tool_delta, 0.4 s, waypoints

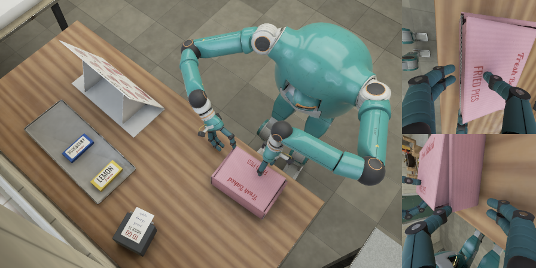R 93 1414 660, 50 67 -54, -63 72 31, 64, tips 0 -41 146, 12 41 147, -12 41 146. L 235 1368 550, -10 98 -14, -59 -18 -79, 51, tips 0 35 145, 12 -33 146, -12 -33 147. Base. Camera 1479, -1 89 45, 100 1 0

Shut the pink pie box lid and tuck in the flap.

R500504466496499500484t500515497i500500500m500500500 L500488508540498500501t500500500i500499500m500499500 B500500500
